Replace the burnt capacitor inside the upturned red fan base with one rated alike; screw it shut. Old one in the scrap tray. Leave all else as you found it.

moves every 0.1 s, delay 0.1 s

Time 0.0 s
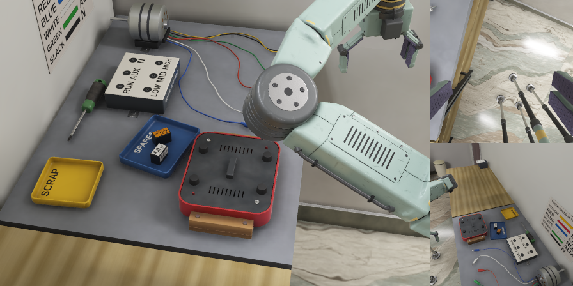C543 R580672490505600507599494516120e524637417

hold
B500499501
B501496502
B502492504
B503489506
B503485508
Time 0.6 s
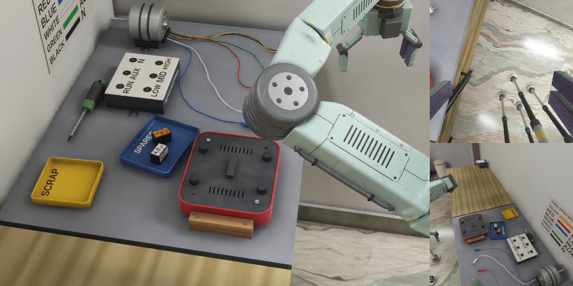C543 R579672491505600507598494516120e523637418

B504481510
B505477513
B506474515
B507472516
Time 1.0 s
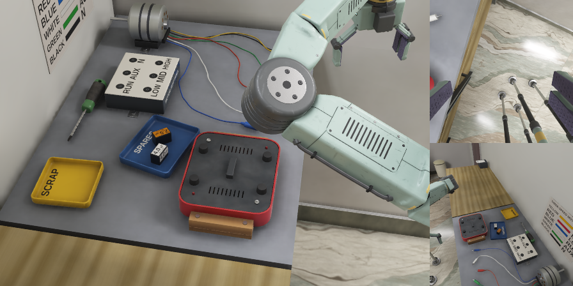C543 R576672497505600508598494519120e523637422

B508468517
B508465519
B509463520
B509461522
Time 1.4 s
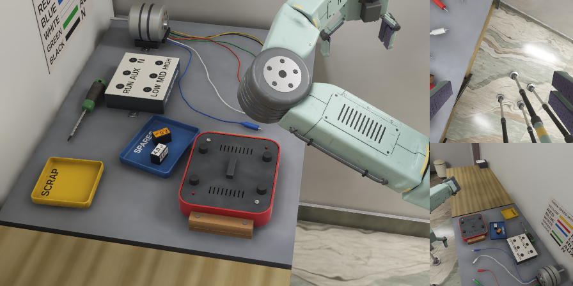C543 R571672506505600508597494524120e522637429

B510460522
B510458523
B511456524
B511454526
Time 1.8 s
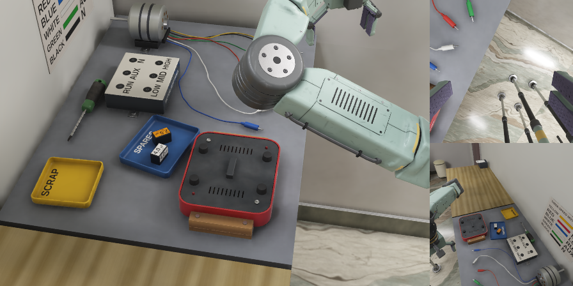C543 R564672518504600508595494530120e520637437

B511455525
B511454525
B511455525
B511455525
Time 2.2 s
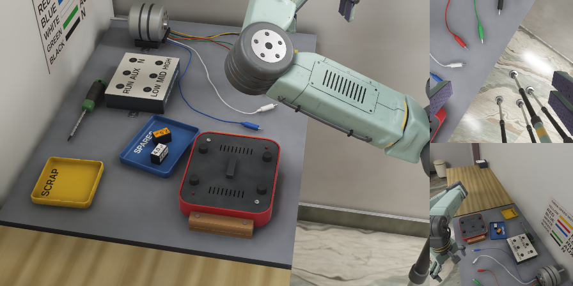C543 R555672530503600508592494537120e517637447

B511455525
B510456524
B510457523
B510459523
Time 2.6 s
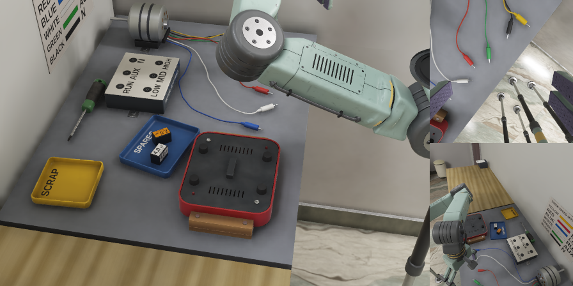C543 R546672542503600508590494544120e514637456

B510462521
B509465520
B508467518
B507469517
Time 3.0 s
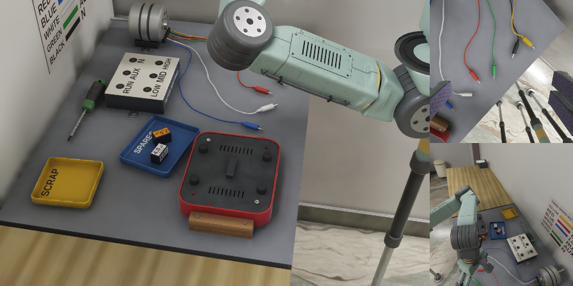C543 R536672552502600509587494550120e510637464

B506471516
B506475514
B505479512
B504482510
